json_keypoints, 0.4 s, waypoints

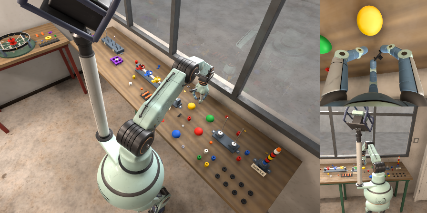R 601 128 36, -5 -5 -100, 72 69 -7, 37, tips 0 -25 146, 25 12 147, -24 12 146. Base. Camera -202 -365 1021, 42 49 -76, 76 -65 0
{"arm": {"points": [606.9, 134.0, 156.2, 580.9, 108.7, 38.4, 621.6, 148.1, 34.6], "thumb": [0.0, -24.7, 145.8], "index": [24.6, 12.4, 146.5], "middle": [-24.0, 12.0, 146.3]}, "base": [0.0, 0.0, 0.000]}

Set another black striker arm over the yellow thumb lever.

{"arm": {"points": [618.7, 157.8, 150.5, 595.5, 104.7, 43.4, 611.9, 140.5, 30.2], "thumb": [0.0, -24.7, 146.0], "index": [20.5, 12.2, 145.4], "middle": [-20.3, 11.6, 145.6]}, "base": [0.0, -0.1, 0.000]}
